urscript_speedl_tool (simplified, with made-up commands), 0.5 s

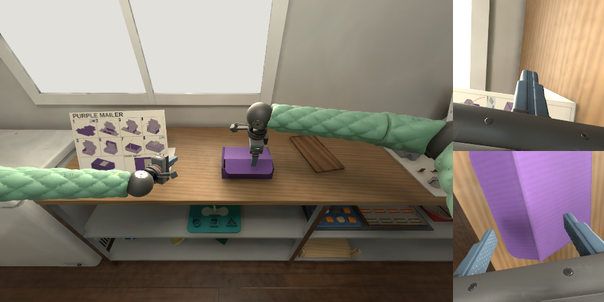R 110 498 566, 0 98 21, 1 -21 98, 91. L -228 539 575, 30 30 90, -10 95 -28, 0. Base. Head 0 40. Camera 1480, 0 65 76, 100 0 0

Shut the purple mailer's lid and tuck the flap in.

right: speedl(in_tool([0.001, -0.066, 0.068, -0.56, 0.01, -0.01]), a=5)
right: rq_move(45)
left: speedl(in_tool([0.228, -0.018, 0.074, -0.04, 0.00, -0.01]), a=5)
left: rq_move(255)
set_base([0.000, 0.000, 0.000])
set_head([0.00, 0.00])
